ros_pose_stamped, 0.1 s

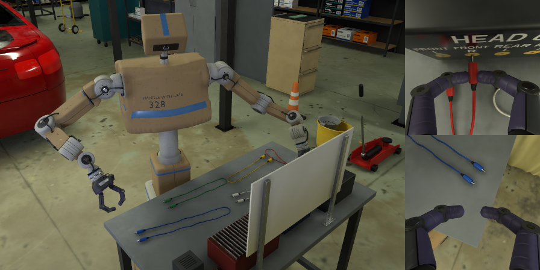R 382 -311 101, 47 39 -79, 64 -77 0, 22, tips 0 -19 130, 0 19 131. L 381 630 34, 48 19 -86, 35 -93 -1, 8, tips 0 14 129, 0 -11 130. Base. Camera 1568 -352 1054, -83 29 -48, 33 94 -1
right_pose: {position: {x: 0.3821, y: -0.3111, z: 0.1013}, orientation: {x: -0.889, y: -0.323, z: -0.304, w: 0.111}}
right_gripper: {position: 0.0216}
right_thumb: {thumb_x: 0.0000, thumb_y: -0.0193, thumb_z: 0.1300}
right_index: {index_x: 0.0000, index_y: 0.0189, index_z: 0.1307}
left_pose: {position: {x: 0.3810, y: 0.6301, z: 0.0339}, orientation: {x: -0.948, y: -0.173, z: -0.262, w: 0.051}}
left_gripper: {position: 0.0080}
left_thumb: {thumb_x: 0.0000, thumb_y: 0.0135, thumb_z: 0.1291}
left_index: {index_x: 0.0000, index_y: -0.0110, index_z: 0.1299}
base: {forward: 0.0000, left: 0.0000, turn_left: 0.000}

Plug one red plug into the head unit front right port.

right_pose: {position: {x: 0.3822, y: -0.3110, z: 0.1013}, orientation: {x: -0.889, y: -0.324, z: -0.305, w: 0.110}}
right_thumb: {thumb_x: 0.0000, thumb_y: -0.0194, thumb_z: 0.1298}
right_index: {index_x: 0.0000, index_y: 0.0189, index_z: 0.1301}
left_pose: {position: {x: 0.3836, y: 0.6313, z: 0.0345}, orientation: {x: -0.948, y: -0.173, z: -0.263, w: 0.051}}
left_gripper: {position: 0.0000}
left_thumb: {thumb_x: 0.0000, thumb_y: 0.0073, thumb_z: 0.1260}
left_index: {index_x: 0.0000, index_y: -0.0001, index_z: 0.1230}
base: {forward: 0.0002, left: -0.0001, turn_left: 0.000}
